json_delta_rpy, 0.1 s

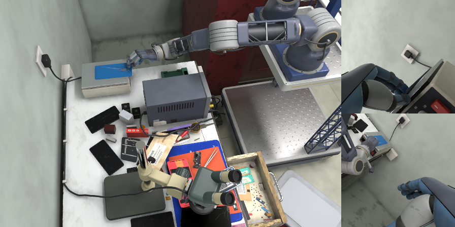R 585 -215 1025, 0 0 -100, 100 0 0, 81, tips 13 -10 103, 18 89 104, 3 90 105, -11 90 102. L 902 -11 842, 80 27 -54, -51 -17 -84, 1, tips 12 -32 105, 19 -45 104, 4 -46 105, -9 -36 47. Camera 885 840 1759, -10 -53 -84, -98 18 0

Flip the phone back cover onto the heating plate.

{"left": {"position": {"x": -0.8, "y": -0.2, "z": 0.1}, "grip": 0.03, "thumb": {"thumb_x": -0.1, "thumb_y": 1.5, "thumb_z": 0.2}, "index": {"index_x": 0.0, "index_y": -3.0, "index_z": 0.1}, "middle": {"middle_x": 0.0, "middle_y": -3.0, "middle_z": 0.0}}}
